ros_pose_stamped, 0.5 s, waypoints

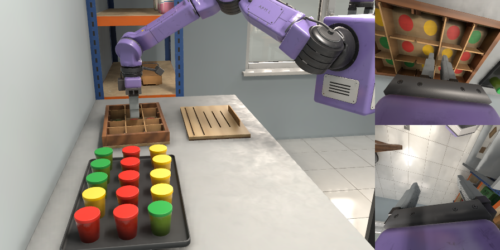R 383 -398 301, 0 0 -100, 0 100 0, 94. L 493 579 67, 0 0 -100, -92 38 0, 20. Base. Camera -525 1014 425, 79 -50 -35, -53 -85 -1
right_pose: {position: {x: 0.3827, y: -0.3980, z: 0.3013}, orientation: {x: 0.000, y: 1.000, z: 0.000, w: 0.000}}
right_gripper: {position: 0.0940}
left_pose: {position: {x: 0.4925, y: 0.5788, z: 0.0673}, orientation: {x: -0.557, y: 0.831, z: 0.002, w: 0.002}}
left_gripper: {position: 0.0198}
base: {forward: 0.0000, left: 0.0000, turn_left: 0.000}

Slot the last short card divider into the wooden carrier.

left_pose: {position: {x: 0.4590, y: 0.4659, z: 0.1001}, orientation: {x: -0.311, y: 0.950, z: -0.002, w: -0.002}}
base: {forward: 0.0002, left: 0.0000, turn_left: 0.000}
